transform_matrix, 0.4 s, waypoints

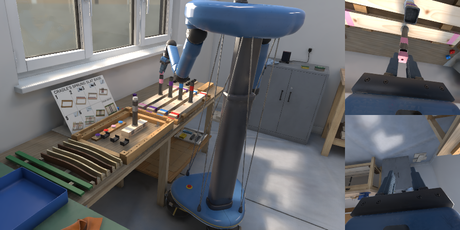R 386 -474 281, 44 -38 -81, 65 76 0, 44. L 607 259 238, 21 21 -96, -70 71 0, 25. Base. Camera -1358 804 790, 86 -29 -41, -29 -96 7
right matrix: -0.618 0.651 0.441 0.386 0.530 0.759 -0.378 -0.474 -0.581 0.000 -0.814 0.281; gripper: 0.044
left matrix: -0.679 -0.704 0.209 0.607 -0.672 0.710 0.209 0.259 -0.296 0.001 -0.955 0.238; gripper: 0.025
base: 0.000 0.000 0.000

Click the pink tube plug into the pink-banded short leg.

right matrix: -0.618 0.651 0.441 0.386 0.530 0.759 -0.378 -0.473 -0.581 0.000 -0.814 0.281
left matrix: -0.680 -0.702 0.210 0.606 -0.670 0.712 0.209 0.260 -0.296 0.001 -0.955 0.219; gripper: 0.000
